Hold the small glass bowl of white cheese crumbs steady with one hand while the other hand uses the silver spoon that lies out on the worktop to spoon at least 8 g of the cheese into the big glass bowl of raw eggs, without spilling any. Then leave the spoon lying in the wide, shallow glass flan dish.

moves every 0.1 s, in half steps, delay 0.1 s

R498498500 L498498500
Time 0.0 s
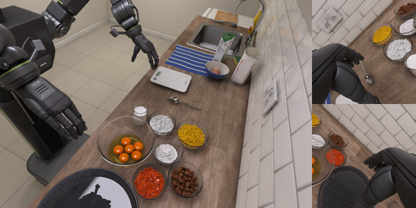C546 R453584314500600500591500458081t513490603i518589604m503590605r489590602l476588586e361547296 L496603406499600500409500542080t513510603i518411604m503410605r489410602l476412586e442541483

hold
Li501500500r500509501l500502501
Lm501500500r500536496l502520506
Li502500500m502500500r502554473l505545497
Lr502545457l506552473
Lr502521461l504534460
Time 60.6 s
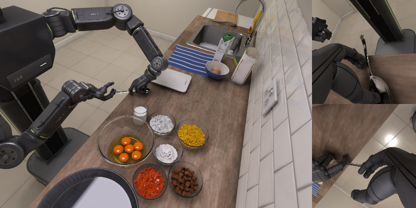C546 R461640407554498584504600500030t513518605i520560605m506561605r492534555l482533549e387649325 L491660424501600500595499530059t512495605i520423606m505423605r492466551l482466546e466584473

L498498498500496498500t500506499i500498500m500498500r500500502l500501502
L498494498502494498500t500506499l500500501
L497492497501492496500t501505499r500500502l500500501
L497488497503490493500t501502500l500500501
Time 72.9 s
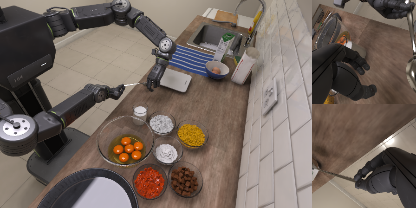C546 R470650420542497591505600501000t513535605i522544606m501543604r491536547l482535543e411613319 L511641412511599492557500582020t513475603i519442605m505443604r492466554l482467549e464582477

L532488450465472518500t501485495i499511497m499508497r500500499l500500498e513554475
Rt502529484i493485493m503490494 L531490454466476520500t500499500i500501500m500501500r499500500l500499500e510558473
L526492459464478522500t499507502i501496501m500497502r500500501l500500501e508558472
L522498462464478524500i501493502e508560470
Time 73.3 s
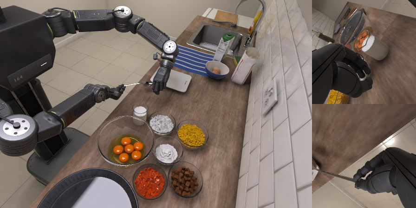C546 R470650420542497591505600501000t513537604i522542605m501543604r491536547l482535543e411613319 L516639403504597475543521588008t514469602i519448604m505448603r492466554l482467549e466591473

Rt503521488i495491495m503489494 L517502465465478526500e504564472
Rt502512493 L515508466467478526500e502566471
Rt503509495i496492496 L512510462466476524500e501566475
Rt503511493i497490495m500494496 L511508459468474522500e498560480
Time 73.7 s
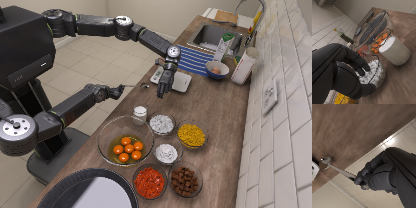C546 R470650420542497591505600501000t513554596i519537603m504536601r491536547l482535543e411613319 L519639397495590457528543586023t512478604i520443605m505443605r492467556l482468550e466600470

L510504455469472519500e493554487
Rt503512492i496489494m500494496 L507498459474476514500e493546489
Rt503512491i496488493 L505496466479480509500
Rt504513490 L503494477
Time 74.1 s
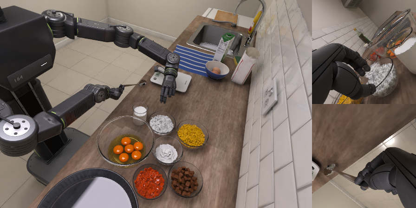C546 R470650420542497591505600501000t513554597i519538604m504535600r491536547l482535543e411613319 L521640391493582444513557581023t512479605i520443605m505443605r492467556l482468550e466607469

hold
Rm500495497
Rt504512492i496490495
L496498499
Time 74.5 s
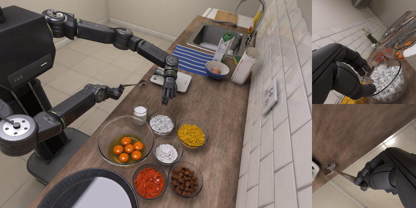C546 R470650420542497591505600501000t513556596i519536603m504533599r491536547l482535543e411613319 L522640388494579439507561579023t512479605i520443605m505443605r492467556l482468550e465609468

Rt504513491i496489494m500495497
Rt504510492i496489494m500497497 L493498506500496500500t500505500i500495500m500495500
Rt503508494i496490495m500498498 L489498515505492503500t500507500i500493500m500493500
Rt504510493i496489494m500497498r500500501l500500501 L480498531510486506500e482502557
